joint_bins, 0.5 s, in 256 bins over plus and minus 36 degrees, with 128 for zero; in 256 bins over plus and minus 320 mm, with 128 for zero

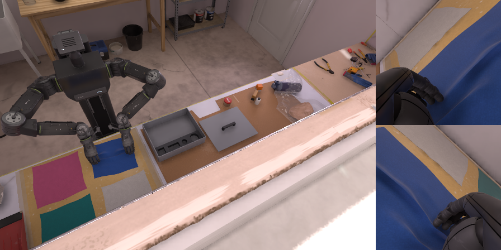R joints 106 35 -122 122 47 -67 106, 490 -92 16, 3 3 -100, 100 -4 3, 40, tips 13 17 105, 17 67 106, 3 73 105, -11 76 103, -23 75 92. L joints 108 34 -124 117 48 -55 95, 511 82 16, 3 -4 -100, -99 15 -3, 42, tips 13 -16 105, 17 -68 106, 3 -74 105, -11 -76 103, -22 -76 91. Torso joints 648. Base. Camera 1215 41 1248, -47 31 -83, 46 89 7

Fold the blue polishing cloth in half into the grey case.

128 128 128 129 128 127 129 235 127 110 129 128 136 128 128 132 128 128 129 128 128 129 127 128 128 128 129 128 127 129 232 128 137 128 128 125 128 128 127 128 128 127 128 128 127 128 128 128 128 128
